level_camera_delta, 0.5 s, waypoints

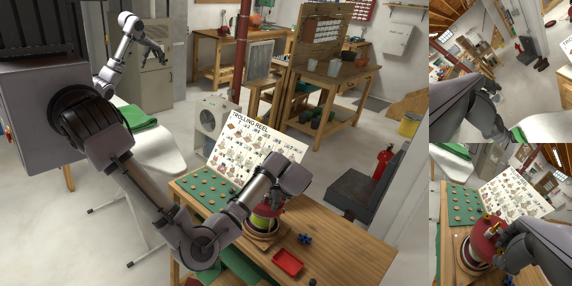R 246 648 708, 0 100 -1, 8 1 100, 14, tips 16 34 123, 22 60 124, 5 64 125, -11 40 63, -27 38 57. L -272 390 1379, 0 100 0, -73 0 -68, 96, tips 15 12 123, 26 -105 124, 5 -106 125, -16 -106 122, -40 -102 103. Base. Camera 805, 4 51 86, 100 -7 0

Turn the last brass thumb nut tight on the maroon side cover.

R501500503500632500486t500507498i500499500m500496498r500501495l500500497 L500500500t500500500 B500500500
